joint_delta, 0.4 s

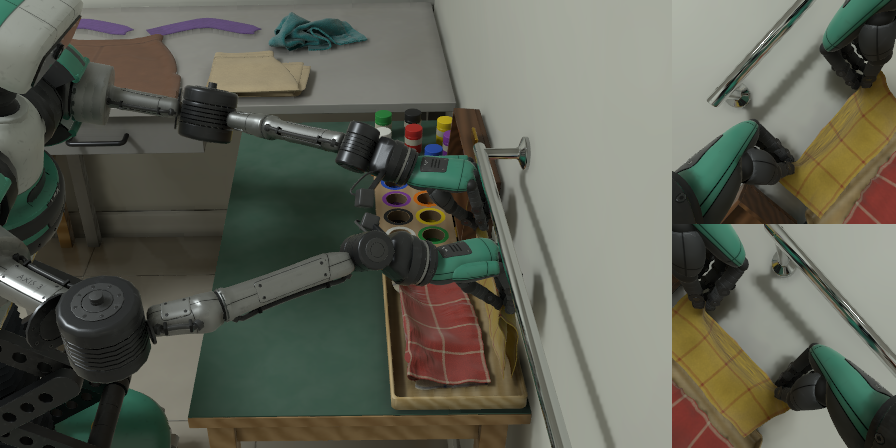R joints 100 39 -82 67 -133 29 -148, 825 -216 147, 54 -1 -84, 82 26 52, 0, tips 14 40 125, 19 52 126, 4 51 125, -13 47 122, -28 49 109. L joints 92 2 -63 51 17 -45 40, 821 -38 150, 54 0 -84, -81 27 -52, 0, tips 15 -39 126, 21 -51 126, 4 -51 126, -13 -47 122, -28 -49 110. Torso joints 131. Base. Camera 608 -1099 898, -1 82 -58, 100 0 -2

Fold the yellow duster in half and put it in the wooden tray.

R499498500495500497499500t503525489i501486495m500495498r500500500l500501500 L500497501492499508501501t502474489i498515494m500506497r500499500 B500500500
